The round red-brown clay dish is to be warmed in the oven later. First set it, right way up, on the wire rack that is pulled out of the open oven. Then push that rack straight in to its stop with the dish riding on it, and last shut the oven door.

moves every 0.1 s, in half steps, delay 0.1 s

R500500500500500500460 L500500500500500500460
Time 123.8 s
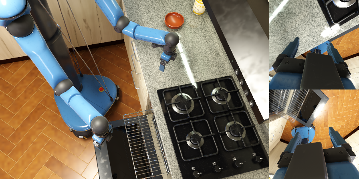C564 R467820335500600500447500415094e416785392 L551820449500600500447500415094e486782490

R502498502501496496460 L508500513500496498460
R507496505502490488460 L519498533497492494460
R511494508505486481500 L531498556495486493500
R516492510506482475460 L540498577495482491460
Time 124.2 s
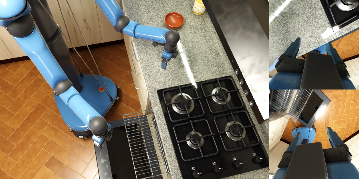C564 R468820336508600503453506412070e414786392 L555820456503600498452500412073e486783494

R518486511506478471460 L543498586494480489469
R518484511503478469460 L542498591494480487500
R518482511503480469473 L538496593496478486500
R516480512503480469500 L534494594496478486500
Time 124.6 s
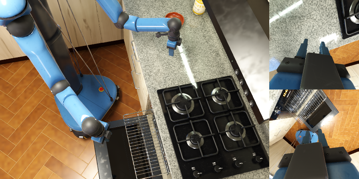C564 R472817339527596508468517407020e411787393 L563820473512599495464500407042e485785501

R516476512501480467500 L531494594496478486500
R514472512499480468500 L525492597496478486500
R514468514497480468500 L519492598498480486500
R512464514497482466500 L517492601500480486500
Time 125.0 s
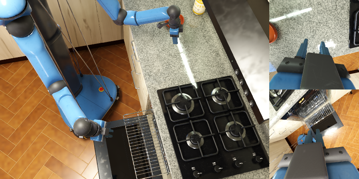C564 R476810341549586515490523403014e405790394 L570818497524597495482499402042e482789512

R510462513497482466500 L511490601500478488500
R508458513495482466500 L505488600500478488500
R506456513495484466500 L501488601500478486500
R504454514493486467500 L499486601500478486500
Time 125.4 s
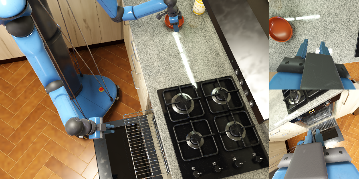C564 R478801345567571520509520402014e401791396 L571816520534594499499500400042e478791519

R502450514493486467500 L493486598502478486500
R500448514493486467500 L488486595502480486500
R498448514491486467500 L488488581502482490500
R494448515491488467500 L491490560503486491500
